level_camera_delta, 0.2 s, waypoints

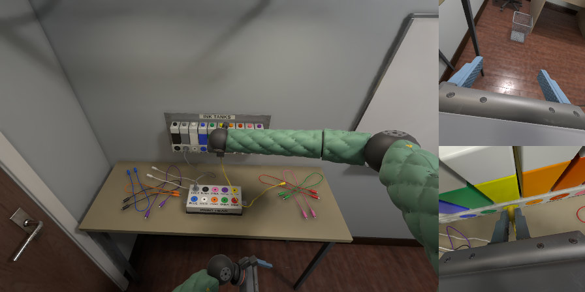R 8 653 726, 2 80 60, 100 0 -4, 13. L 183 862 248, 86 50 -4, -4 0 -100, 100. Base. Camera 1673, 0 65 76, 100 0 0

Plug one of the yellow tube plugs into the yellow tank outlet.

R502499500500500500513 L500499499500500500500
